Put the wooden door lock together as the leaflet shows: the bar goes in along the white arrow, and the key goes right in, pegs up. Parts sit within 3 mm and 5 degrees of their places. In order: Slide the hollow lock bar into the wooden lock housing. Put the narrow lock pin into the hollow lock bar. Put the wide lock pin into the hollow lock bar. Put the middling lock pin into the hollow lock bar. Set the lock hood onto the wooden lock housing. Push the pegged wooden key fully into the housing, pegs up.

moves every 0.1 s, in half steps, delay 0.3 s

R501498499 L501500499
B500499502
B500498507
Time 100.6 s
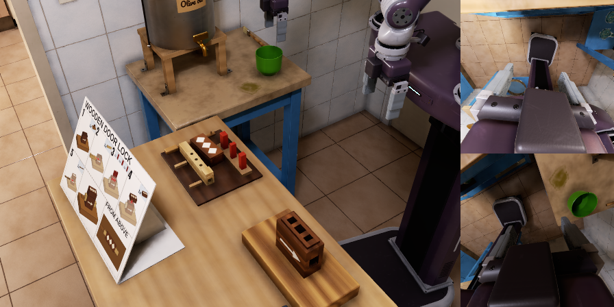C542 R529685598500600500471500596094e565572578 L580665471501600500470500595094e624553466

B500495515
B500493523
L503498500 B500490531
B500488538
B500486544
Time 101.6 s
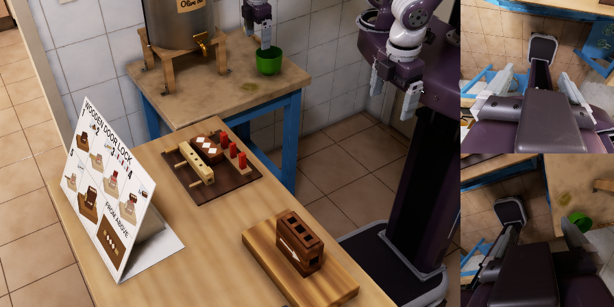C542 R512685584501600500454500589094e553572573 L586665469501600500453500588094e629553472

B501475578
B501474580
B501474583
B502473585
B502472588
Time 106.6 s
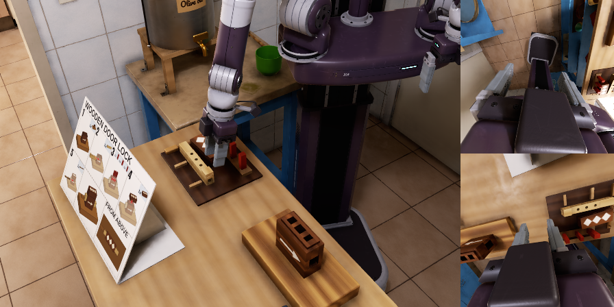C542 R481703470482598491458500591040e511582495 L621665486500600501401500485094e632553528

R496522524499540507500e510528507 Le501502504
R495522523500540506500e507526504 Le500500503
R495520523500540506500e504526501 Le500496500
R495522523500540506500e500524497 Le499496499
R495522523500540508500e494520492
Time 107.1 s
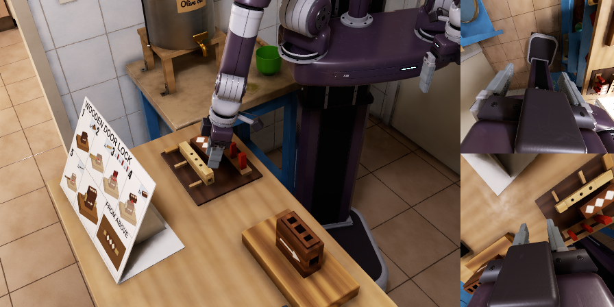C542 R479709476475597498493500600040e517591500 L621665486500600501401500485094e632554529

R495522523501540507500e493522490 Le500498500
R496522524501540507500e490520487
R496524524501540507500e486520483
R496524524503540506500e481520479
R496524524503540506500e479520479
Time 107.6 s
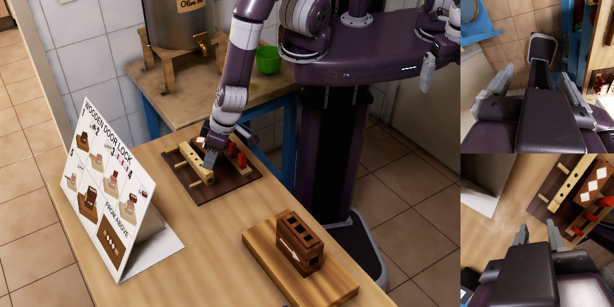C542 R477714481471595508525500597040e516597499 L621665486500600501401500485094e632553529

R496524524504540507500e476520476
R496524524504538507500e476522476
R499526524504540504500
R499528524504538504500
R499530524504538504500
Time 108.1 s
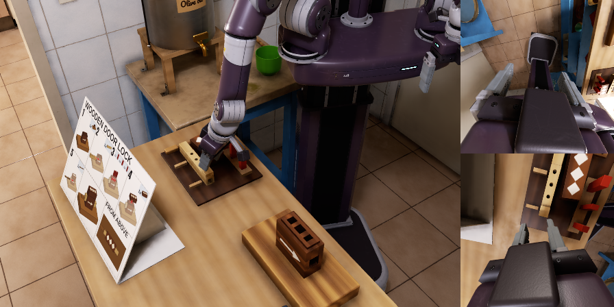C542 R476722488471593523561500579040e511603494 L621665486500600501401500485094e632553529

R499530524504536504500
R500530517503526503500
R500526508503516503500
R501514504501508501500
R503504503
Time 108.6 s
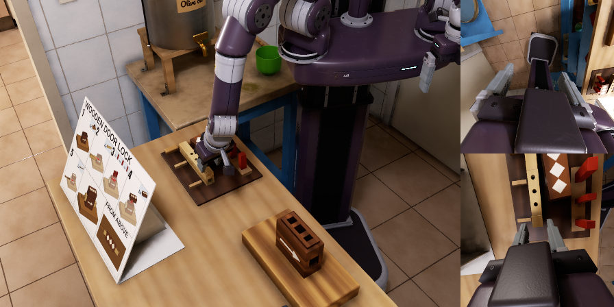C542 R475730494478591535584499554040e505611490 L621665486500600501401500485094e632553529

hold
hold
hold
hold
hold
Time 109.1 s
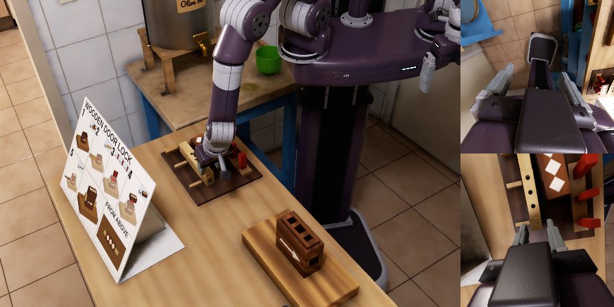C542 R475733495479590537587499549040e504616489 L621665486500600501401500485094e632553529

R503496500
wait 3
R497514503499500501500
R493532504
R496540504
R499538501
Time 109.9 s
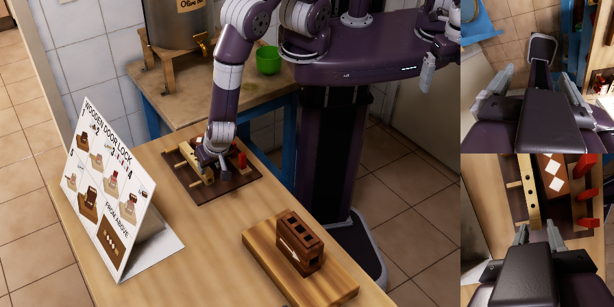C542 R475733495479590537587499550040e504615489 L621665486500600501401500485094e632553529

R501522501
hold
hold
hold
R501500501
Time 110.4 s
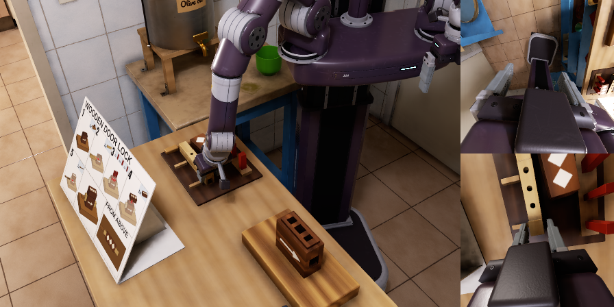C542 R474742495479591537587500549040e502623488 L621665486500600501401500485094e632553529

R501500501500502500460
hold
hold
hold
hold
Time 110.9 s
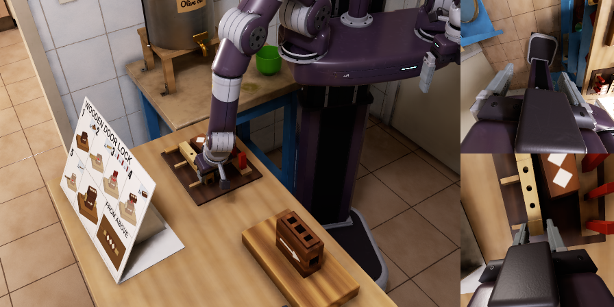C542 R474742495479591537587500549026e502623488 L621665486500600501401500485094e632553529

hold
R501482501
R501470501499498499500
R503468500501488490500
R504474501506478483500
R504474501505472477500
R504474501504470476500
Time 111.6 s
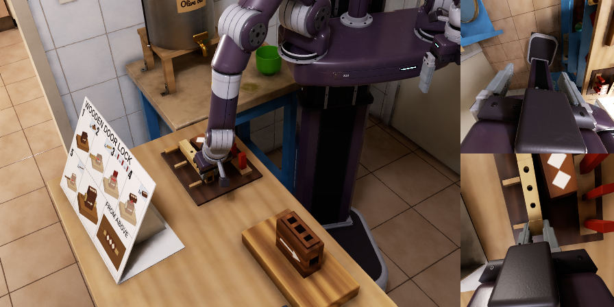C542 R474739495479591536587500549026e502620489 L621665486500600501401500485094e632553529

R504470501504470476500
R504470501503470477500
R506470497501470479500
R506472494500468477500
R506476491500468477500
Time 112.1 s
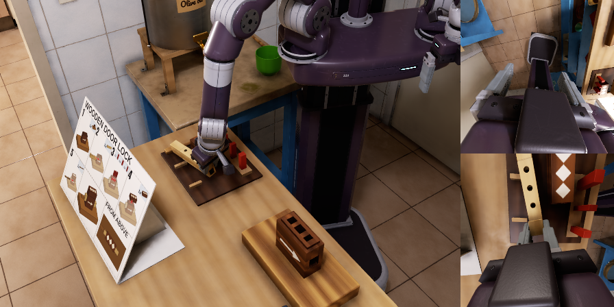C542 R474732495488593535571483569026e498613489 L621665486500600501401500485094e632553529

R508478489497470477500
R508480486497470477500
R508480483496468479500
R510482482494468480500
R510482482493468482500
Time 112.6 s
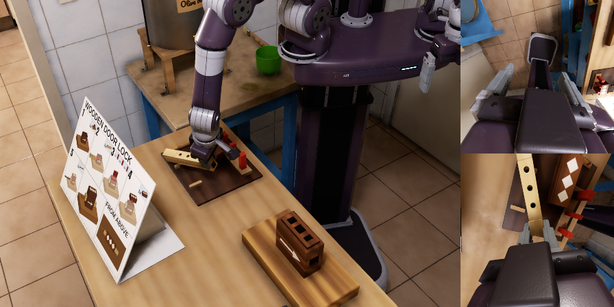C542 R476726493498595532544472585026e495605488 L621665486500600501401500485094e632553529

R511482480491468480500
R510484479490468482500
R508484477490468482500
R508484477489468483500
R510484476487468485500
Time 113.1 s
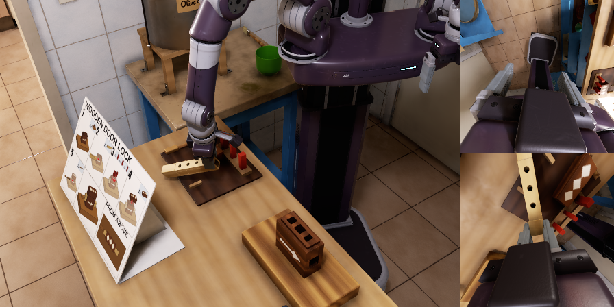C542 R478721488507596527512472595026e493601487 L621665486500600501401500485094e632553529

R511486474487466485500
R511486474486466486500
R510486473484468487500
R510486476486468489500
R510486473486466489500
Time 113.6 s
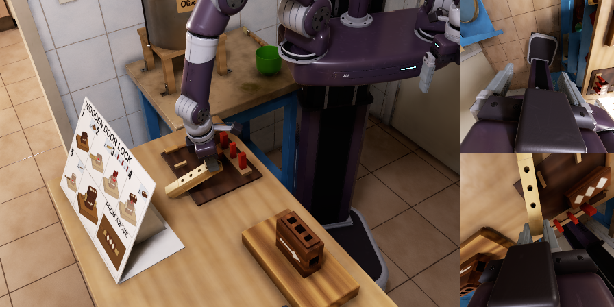C542 R480718481515597520480483596026e493598486 L621665486500600501401500485094e632553529

R510486473483466489500
R510488473482468490500
R510488473482468493500
R508486472482468493500
R508486472480468494500
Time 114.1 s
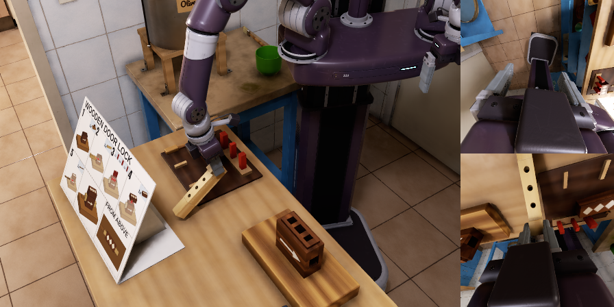C542 R482715474521597512450500587026e493596486 L621665486500600501401500485094e632553529

R510486473480468494500
R511488472480468497500
R511488472480468497500
R510486473479468499500
R508486472479468499500
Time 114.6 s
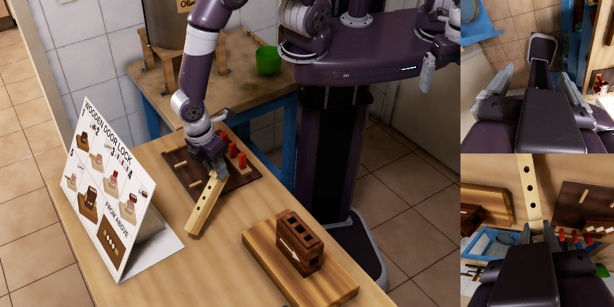C542 R484712466525597502428517567026e495595486 L621665486500600501401500485094e632553529

R508486472479468502500
R508486472479468502500
R510486473479468504500
R510486473479468504500
R508486472477468506500
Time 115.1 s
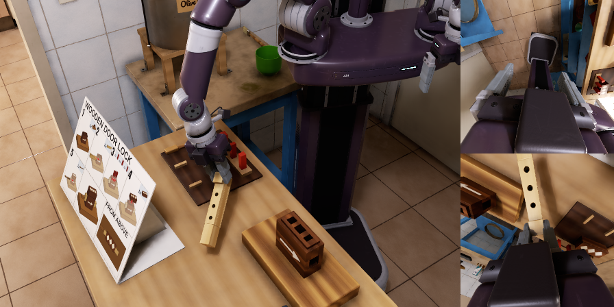C542 R486709459527596493413527542026e497594486 L621665486500600501401500485094e632553529

R508486472479468507500
R508486472479468507500
R508486472480470509500
R508486472479470510500
R510486473479470510500
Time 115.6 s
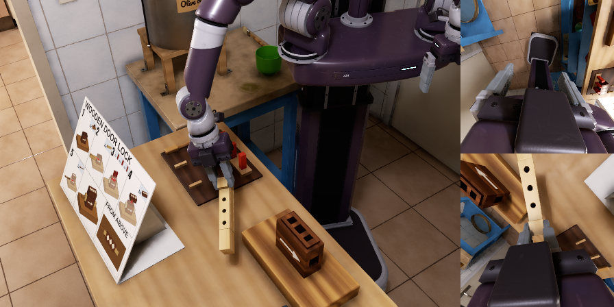C542 R488706450527595482404528506026e500593486 L621665486500600501401500485094e632553529

R508486474479470513500
R507484473480470514500
R507484473480470514500
R507486473480472514500
R507490479485476513500
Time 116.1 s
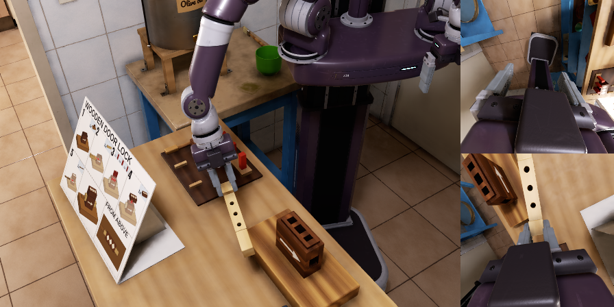C542 R490703443525593472405518474026e503592487 L621665486500600501401500485094e632553529

R506490486490482510500
R504492493494492506500
R501496499496498501500
hold
hold
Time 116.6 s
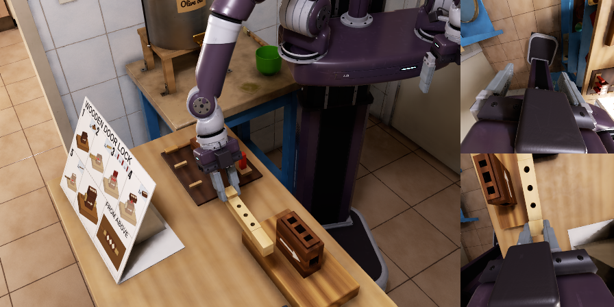C542 R492701436522591465413502451026e507592487 L621665486500600501401500485094e632553529

R509496520
R514496542
R522496569
R528498592
R533498603
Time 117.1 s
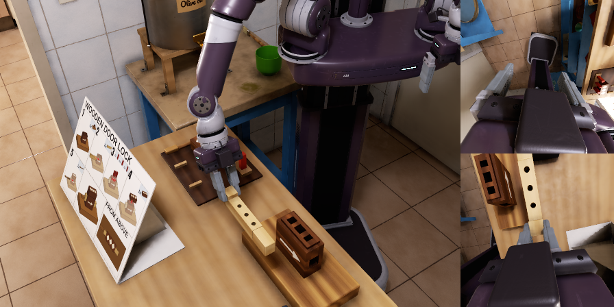C542 R492701437521591464413501450026e507592488 L621665486500600501401500485094e632553529

R535500607501498499500
R536508606503498500500e515484551
R536520600e503494540
R533546583e487516524 Le500500500
R532572559500498500500e473544507 Le501502504
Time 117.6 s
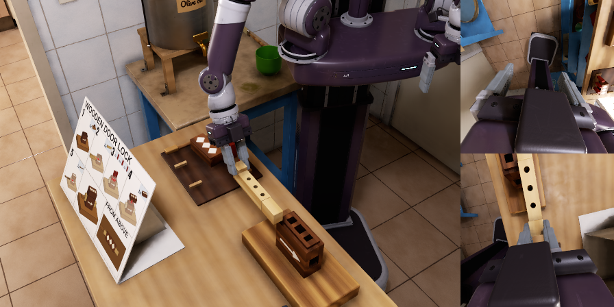C542 R498701460521590463413500450026e512588502 L621665486500600501401500485094e632553529

R527588530e470568490 Le500500503
R520592506501498501500e473578479 Le499496499
R513578496e484568479 Le499498496
R510554493
R504524496
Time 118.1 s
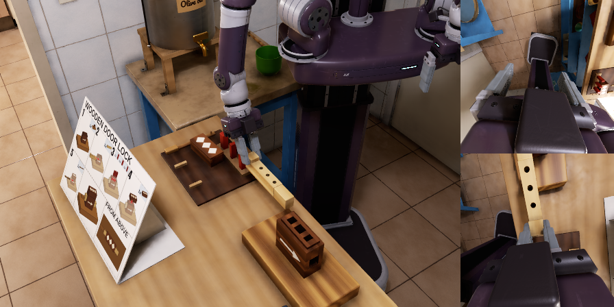C542 R506715478522590463414500449026e508595507 L621664486500600501401500485094e632553528

hold
hold
hold
R483492486499502499500
R464488471497502497500
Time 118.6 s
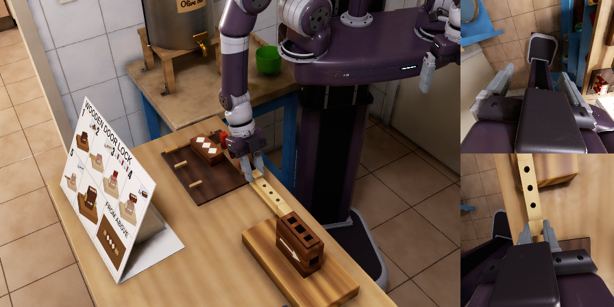C542 R508727476521591464414500449026e506606504 L621665486500600501401500485094e631553528

R467488468
R479490473499502499500
R493494482
R504496487
R510496490
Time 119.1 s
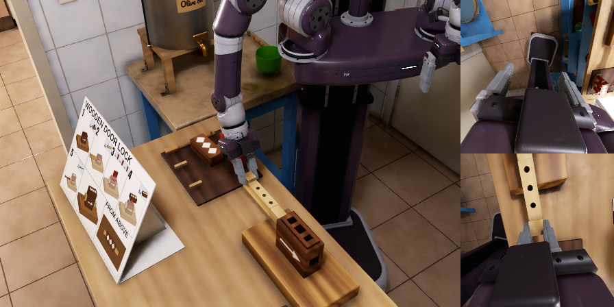C542 R503726472522590463414501449026e503606501 L621665486500600501401500485094e631553528

R511496489
R510498484
R510498484
R507498490
hold
